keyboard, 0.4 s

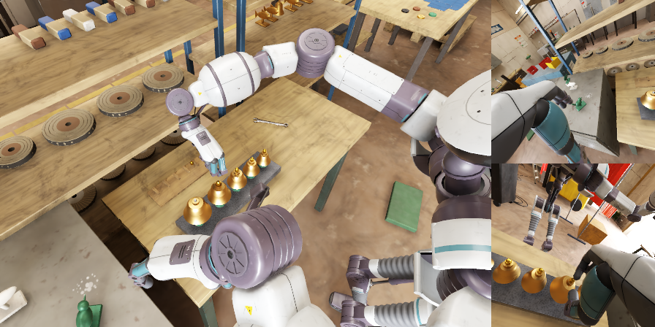R -91 795 628, 1 100 -1, 63 -1 -78, 13, tips 24 35 133, 26 81 135, 9 55 90. L -91 555 187, 0 100 1, 100 0 -10, 119, tips 21 14 152, 30 -130 154, 6 -130 154. Base. Camera 992, 2 77 64, 100 -3 0

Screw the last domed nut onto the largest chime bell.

R> a19 f25 w31 q29 x1 middle 0 -1 2
